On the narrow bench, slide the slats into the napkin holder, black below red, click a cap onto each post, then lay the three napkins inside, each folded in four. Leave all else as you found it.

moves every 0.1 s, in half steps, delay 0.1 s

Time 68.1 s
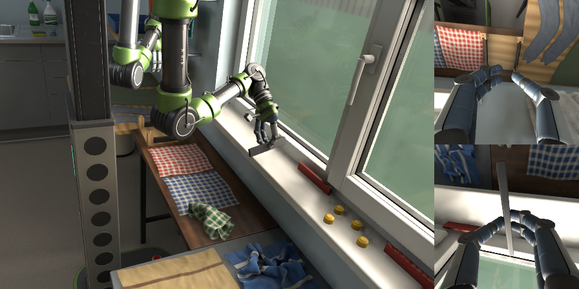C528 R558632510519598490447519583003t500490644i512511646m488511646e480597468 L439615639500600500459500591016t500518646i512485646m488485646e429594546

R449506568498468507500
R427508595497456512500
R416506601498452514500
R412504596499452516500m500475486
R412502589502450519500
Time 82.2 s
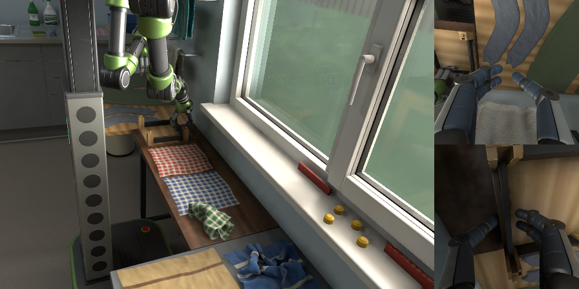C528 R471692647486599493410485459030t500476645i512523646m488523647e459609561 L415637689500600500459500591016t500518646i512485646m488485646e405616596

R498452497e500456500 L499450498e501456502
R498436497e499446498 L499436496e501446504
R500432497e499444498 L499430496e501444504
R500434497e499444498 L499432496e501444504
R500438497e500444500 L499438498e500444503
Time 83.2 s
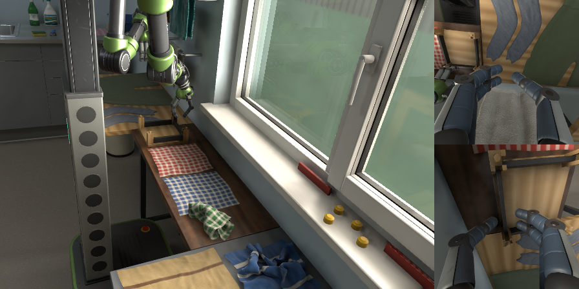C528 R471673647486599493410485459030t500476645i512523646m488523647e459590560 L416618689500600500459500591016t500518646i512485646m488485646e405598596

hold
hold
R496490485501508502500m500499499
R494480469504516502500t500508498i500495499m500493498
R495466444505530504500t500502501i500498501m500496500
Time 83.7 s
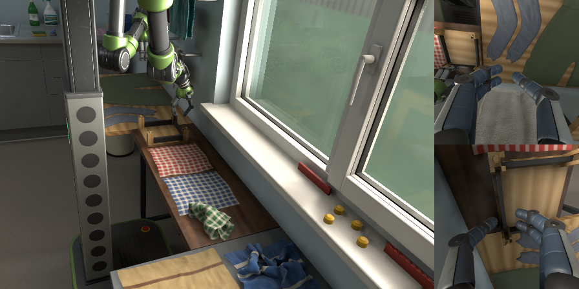C528 R471672646486599494409484461030t500476645i512523646m488523646e459590560 L416618689500600500459500591016t500518646i512485646m488485646e405597596

R501458422508538507500t500506498i500495499m500495499
R512456403509546508500t500516494i500487496m500487496
R524458392509548508500t500502500i500498500m500498500
R536462385510548507500t500507499i500494499m500495499
R544464382510548507500t500491504i500506503m500507503
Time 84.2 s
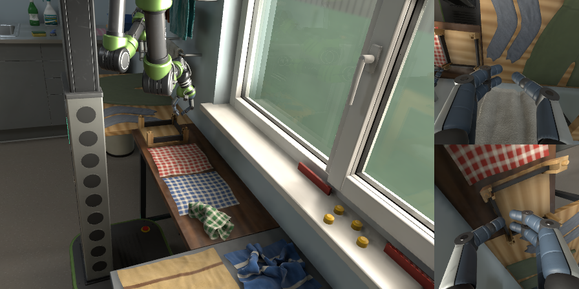C528 R473665630481598504403482486009t500487642i512514645m488513645e458596542 L415618689500600500459500591016t500518646i512485646m488485646e405597596

R551466379510548507500
R557468379512550506500
R560468380511550504500
R562468383512550503500i500501500m500501500
R562468386511548502500
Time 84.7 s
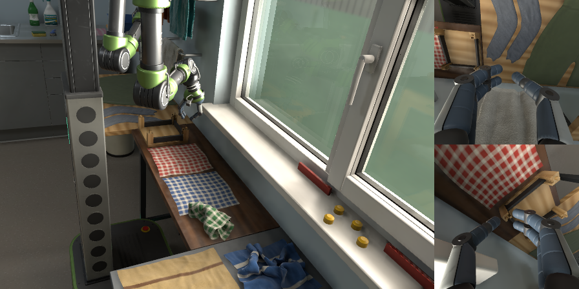C528 R484658608480596519404477517021t500480645i512519647m488518647e457600519 L416618689500600500459500591016t500518646i512485646m488485646e405597596

R563468390511548502500
R562468396511548502500
R560468400511550502500
R559468405511550502500
R559468408510550500500
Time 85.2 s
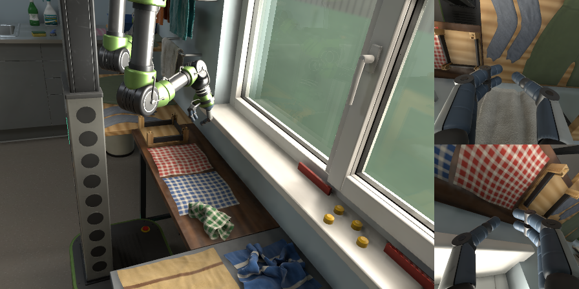C528 R497652587487594532415473545022t500480645i512519647m488519647e449598503 L416618689500600500459500591016t500518646i512485646m488485646e405597596

R559468413510550500500
R559470415509550498500
R560470420509550498500
R559470423510550497500
R561470424510548500500
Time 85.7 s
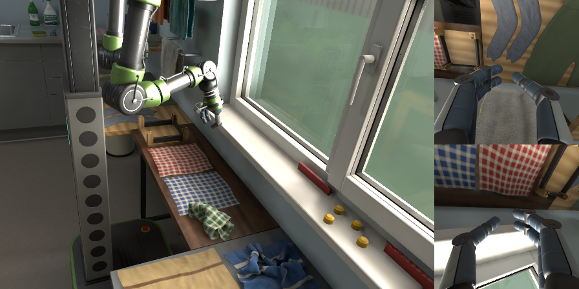C528 R509646571499591541435468569022t500480645i512519647m488519647e438596499 L415618689500600500459500591016t500518646i512485646m488485646e405597596

R562470426510550500500
R563472427510550500500
R566472428510550500500
R569474428510550500500
R571474429510550500500
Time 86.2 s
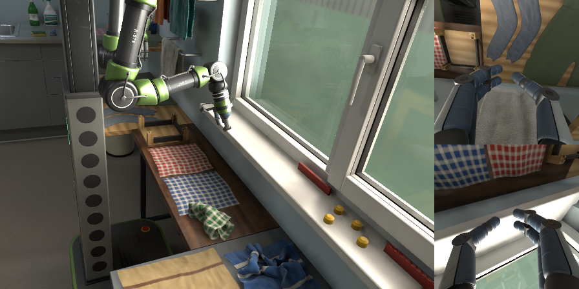C528 R522640557514588546461462584022t500480645i512519647m488519647e433596504 L415618689500600500459500591016t500518646i512485646m488485646e405597596

R573474427510550500500
R575474423510550500500
R578474421511548502500
R580476420511548502500
R585478416511548502500
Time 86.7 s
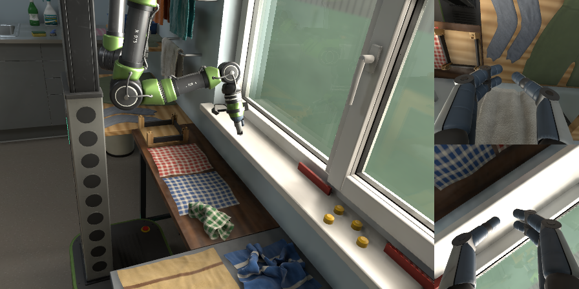C528 R538635542529584545491455589022t500480645i512519647m488519647e437597513 L415618689500600500459500591016t500518646i512485646m488485646e405597596

R585478413512550503500
R587478409512550503500
R587480407514550505500
R591480404514548505500
R591482401514548505500
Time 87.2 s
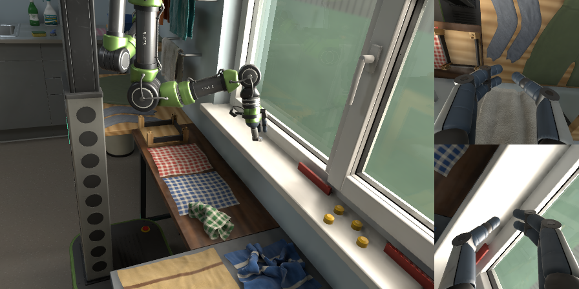C528 R555631525541581541521448583022t500480645i512519647m488519647e451600518 L416618689500600500459500591016t500518646i512485646m488485646e405597596

R591486399515548506500
R590490397515548506500
R590496397516548508500
R587504399516548508500
R584512402516548511500
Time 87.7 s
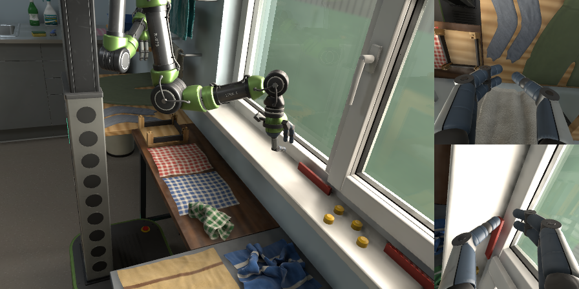C528 R574629506550579535548441565022t500480645i512519647m488519647e471598515 L416618689500600500459500591016t500518646i512485646m488485646e405597596

R579522408514546512500
R569530418512544513500
R557538429511540512500
R541538444509534508500
R530532460506526508500
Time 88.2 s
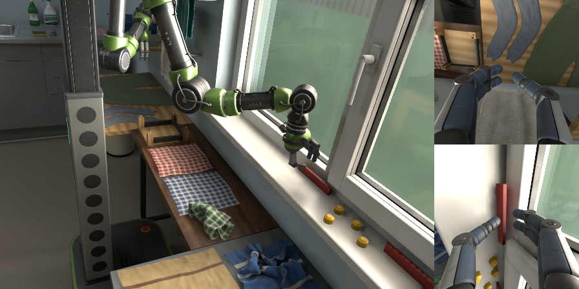C528 R589635489552581527569441542022t500480645i512519647m488519647e489593508 L416617689500600500459500591016t500518646i512485646m488485646e405597596

R515520476504516505500
hold
R500502497
hold
hold
hold
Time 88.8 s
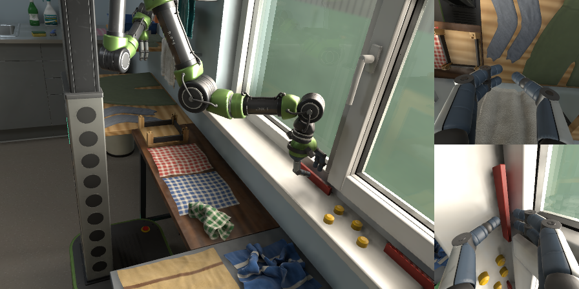C528 R592639485552582524574442534022t500480645i512519647m488519647e494591505 L416617689500600500459500591016t500518646i512485646m488485646e405597596

hold
hold
R497498502
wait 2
R497500502
R501504504
R502508506
R505510506500500497500
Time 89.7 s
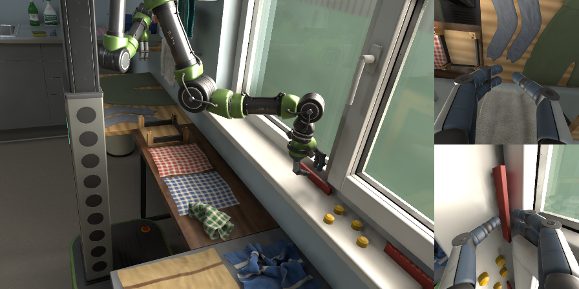C528 R592639485552582524574442534022t500480645i512519647m488519647e494591505 L416617689500600500459500591016t500518646i512485646m488485646e405597596

R505510506
R505510506
R504510505500500497500
R504510505
R502512503
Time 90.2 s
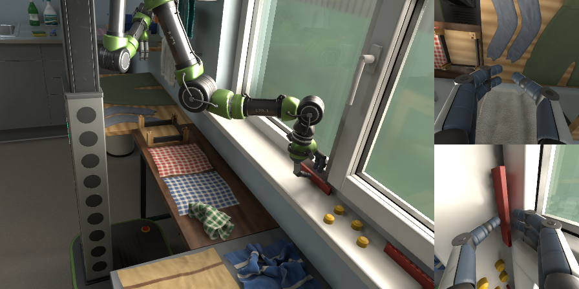C528 R594641487553581524574441534022t500480645i512519647m488519647e495591505 L416617689500600500459500591016t500518646i512485646m488485646e405597596

R500512503
R498512501
R498510501
R498510501
hold
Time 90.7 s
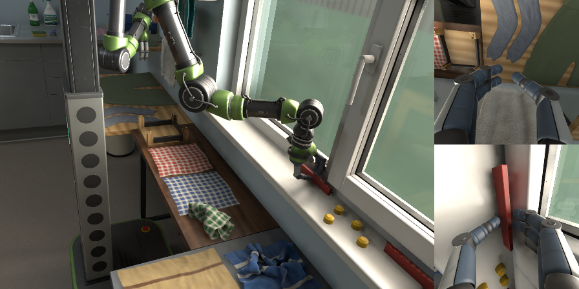C528 R594644487554581525573441534022t500480645i512519647m488519647e495591505 L416617689500600500459500591016t500518646i512485646m488485646e405597596

R497504500
hold
hold
hold
R498498501
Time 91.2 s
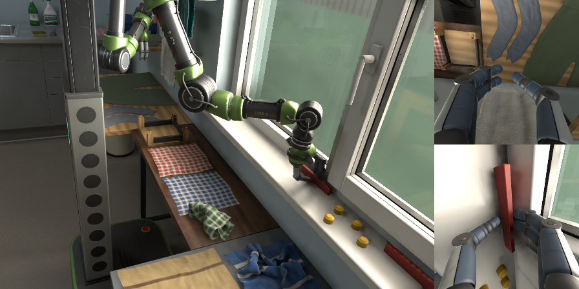C528 R594645487554580525573441534022t500480645i512519647m488519647e495591505 L416617689500600500459500591016t500518646i512485646m488485646e405597596

hold
Rt500501500i500499500m500499500
Rt500505500i500495500m500495500
R497500500
R494502499t500505500i500495500m500495500
Rt500505500i500495500m500495500
